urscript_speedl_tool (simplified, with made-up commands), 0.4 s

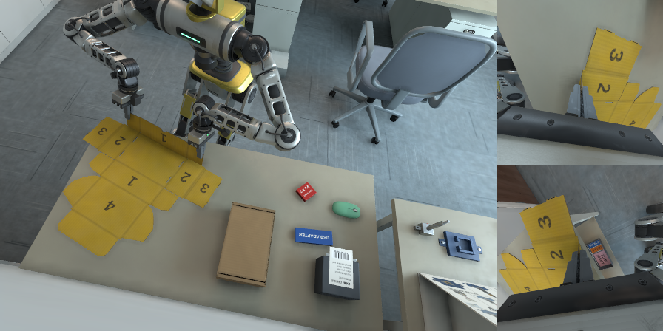R -409 861 666, -22 94 -25, 45 33 83, 2. L -107 861 501, -10 94 -32, -45 -33 -83, 2. Base. Camera 916, 8 88 47, 100 -9 0

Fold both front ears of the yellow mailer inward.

right: speedl(in_tool([-0.002, -0.072, 0.005, -0.28, 0.00, -0.58]), a=5)
right: rq_move(254)
left: speedl(in_tool([-0.003, 0.070, 0.005, 0.29, 0.00, 0.59]), a=5)
left: rq_move(255)
set_base([0.000, 0.000, 0.000])
